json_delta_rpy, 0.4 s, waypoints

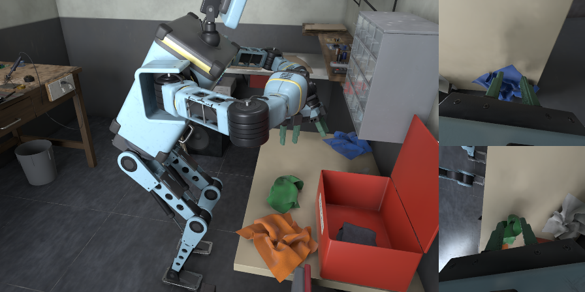R 446 -156 158, 0 2 -100, 89 45 1, 34. L 601 190 38, 51 -15 -85, 29 96 0, 36. Base. Camera 430 -1146 672, -19 85 -49, 97 22 0

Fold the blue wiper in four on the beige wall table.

{"right": {"position": {"x": -5.7, "y": 24.1, "z": -5.5}, "rotation": {"roll": -0.5, "pitch": 0.3, "yaw": 15.9}}, "left": {"position": {"x": 19.9, "y": -7.7, "z": -23.0}, "rotation": {"roll": 0.0, "pitch": -0.1, "yaw": 0.0}}, "base": {"forward": 0.1, "left": 0.0, "turn_left": 0.0}}
